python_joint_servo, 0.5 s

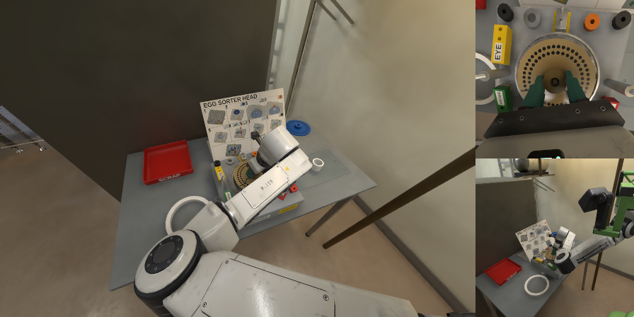R joints -47 63 109 124 142 89 -86, 793 -96 945, 34 2 -94, 6 -100 0, 42. Torso joints 525. Base. Camera 509 154 1444, 57 -35 -75, -52 -85 0
arm.servo_j([-0.813, 1.107, 1.901, 2.173, 2.484, 1.557, -1.499])
arm.gripper.move(0.042)
torso.move(0.525)
base.move(0.000, 0.000, 0.000)

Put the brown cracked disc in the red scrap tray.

arm.servo_j([-0.891, 1.224, 1.719, 2.243, 2.282, 1.620, -1.413])
arm.gripper.move(0.032)
